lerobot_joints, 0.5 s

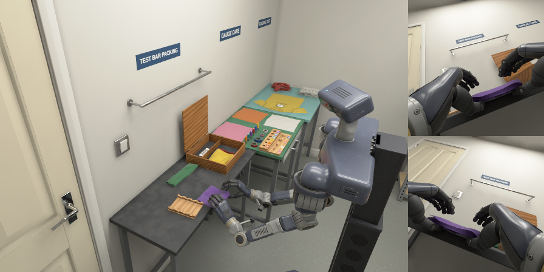R joints -15 -2 3 66 165 -50 -157, 522 -46 831, 84 48 -26, 29 0 96, 41, tips 15 18 125, 21 74 126, 4 74 125, -13 74 122, -27 76 109. L joints -79 31 119 66 101 -71 -132, 528 48 831, 84 -47 -27, -31 0 -95, 41, tips 15 -19 124, 21 -74 126, 4 -76 125, -13 -72 122, -28 -74 109. Torso joints 569. Base. Camera 16 1056 1831, 44 -76 -48, -86 -51 1
{"right_j1.pos": -14.8, "right_j2.pos": -2.0, "right_j3.pos": 2.5, "right_j4.pos": 65.6, "right_j5.pos": 165.1, "right_j6.pos": -49.6, "right_j7.pos": -157.1, "right_grip.pos": 43, "right_thumb_x.pos": 15.5, "right_thumb_y.pos": 17.9, "right_thumb_z.pos": 124.7, "right_index_x.pos": 20.7, "right_index_y.pos": 73.9, "right_index_z.pos": 125.5, "right_middle_x.pos": 3.8, "right_middle_y.pos": 73.7, "right_middle_z.pos": 125.2, "right_ring_x.pos": -12.7, "right_ring_y.pos": 73.9, "right_ring_z.pos": 122.0, "right_little_x.pos": -27.4, "right_little_y.pos": 75.6, "right_little_z.pos": 108.9, "left_j1.pos": -79.2, "left_j2.pos": 30.8, "left_j3.pos": 118.9, "left_j4.pos": 66.1, "left_j5.pos": 101.2, "left_j6.pos": -71.0, "left_j7.pos": -132.2, "left_grip.pos": 43, "left_thumb_x.pos": 15.1, "left_thumb_y.pos": -19.0, "left_thumb_z.pos": 124.1, "left_index_x.pos": 20.8, "left_index_y.pos": -74.1, "left_index_z.pos": 125.6, "left_middle_x.pos": 4.0, "left_middle_y.pos": -75.6, "left_middle_z.pos": 125.2, "left_ring_x.pos": -12.5, "left_ring_y.pos": -72.4, "left_ring_z.pos": 121.7, "left_little_x.pos": -27.8, "left_little_y.pos": -74.4, "left_little_z.pos": 109.4, "t1.pos": 569.1, "forward.pos": 0.0, "left.pos": 0.0, "turn_left.pos": 0.0}

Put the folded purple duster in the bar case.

{"right_j1.pos": -11.6, "right_j2.pos": -1.9, "right_j3.pos": -0.7, "right_j4.pos": 65.4, "right_j5.pos": 165.3, "right_j6.pos": -49.7, "right_j7.pos": -157.4, "right_grip.pos": 40, "right_thumb_x.pos": 15.5, "right_thumb_y.pos": 19.9, "right_thumb_z.pos": 124.8, "right_index_x.pos": 20.7, "right_index_y.pos": 73.8, "right_index_z.pos": 125.3, "right_middle_x.pos": 3.8, "right_middle_y.pos": 73.8, "right_middle_z.pos": 124.9, "right_ring_x.pos": -12.7, "right_ring_y.pos": 74.9, "right_ring_z.pos": 122.0, "right_little_x.pos": -27.4, "right_little_y.pos": 76.6, "right_little_z.pos": 108.9, "left_j1.pos": -79.0, "left_j2.pos": 30.8, "left_j3.pos": 118.8, "left_j4.pos": 65.8, "left_j5.pos": 101.2, "left_j6.pos": -71.1, "left_j7.pos": -132.4, "left_grip.pos": 40, "left_thumb_x.pos": 14.6, "left_thumb_y.pos": -20.1, "left_thumb_z.pos": 124.8, "left_index_x.pos": 21.1, "left_index_y.pos": -73.7, "left_index_z.pos": 125.2, "left_middle_x.pos": 4.1, "left_middle_y.pos": -74.3, "left_middle_z.pos": 125.2, "left_ring_x.pos": -12.5, "left_ring_y.pos": -74.8, "left_ring_z.pos": 121.7, "left_little_x.pos": -27.8, "left_little_y.pos": -76.9, "left_little_z.pos": 109.4, "t1.pos": 569.1, "forward.pos": 0.1, "left.pos": -0.3, "turn_left.pos": 0.0}
